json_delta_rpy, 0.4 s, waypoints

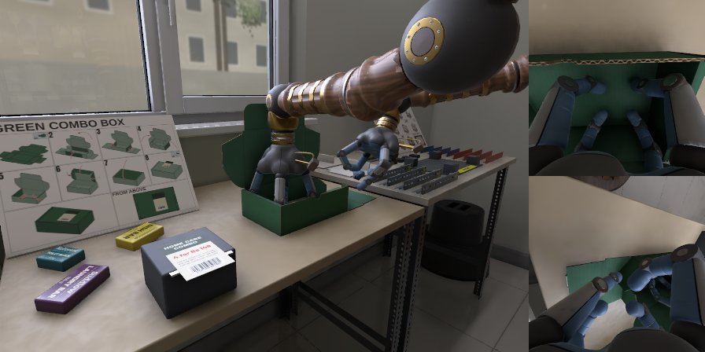R 523 -138 819, 1 53 -85, 60 67 43, 14, tips 0 0 179, 34 0 132, 0 34 132, -34 0 132. L 596 106 778, -1 1 -100, -68 73 2, 67, tips 0 46 177, 41 1 176, 0 -40 176, -42 0 176. Base. Camera 57 583 1067, 76 -59 -26, -62 -79 -1

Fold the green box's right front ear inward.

{"right": {"position": {"x": 17.9, "y": 38.5, "z": 2.9}, "grip": 0.08, "thumb": {"thumb_x": 0.0, "thumb_y": -0.4, "thumb_z": -0.7}, "index": {"index_x": 0.3, "index_y": 0.0, "index_z": 0.6}, "middle": {"middle_x": 0.0, "middle_y": 0.1, "middle_z": -0.1}, "ring": {"ring_x": -0.1, "ring_y": 0.0, "ring_z": -0.1}}, "left": {"position": {"x": -2.8, "y": -0.7, "z": -13.1}, "rotation": {"roll": -0.8, "pitch": -0.6, "yaw": 0.0}, "grip": 0.39, "thumb": {"thumb_x": 0.0, "thumb_y": 1.1, "thumb_z": 1.8}, "index": {"index_x": 6.3, "index_y": -0.3, "index_z": 2.3}, "middle": {"middle_x": 0.2, "middle_y": -7.1, "middle_z": 3.4}, "ring": {"ring_x": -4.9, "ring_y": -0.6, "ring_z": 2.6}}}
